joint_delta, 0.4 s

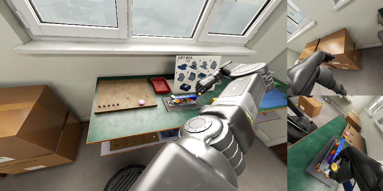R joints 45 101 -89 37 -15 97 43, 136 -731 98, 0 0 -100, 49 87 0, 17, tips 15 24 124, 15 69 125, 6 43 74, -10 40 66, -22 39 60. L joints 111 66 -84 128 72 -83 63, 450 242 248, 0 0 -100, -100 0 0, 96, tips 15 12 123, 21 -106 124, 4 -106 125, -13 -107 122, -28 -104 102. Torso joints 195. Base. Head -46 41. Camera 121 -62 559, 42 -54 -73, -71 -70 10

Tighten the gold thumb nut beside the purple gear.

R498507500516504483514494t500504500i500497500m500500500r500500500l500500500 L500500500500500500500500
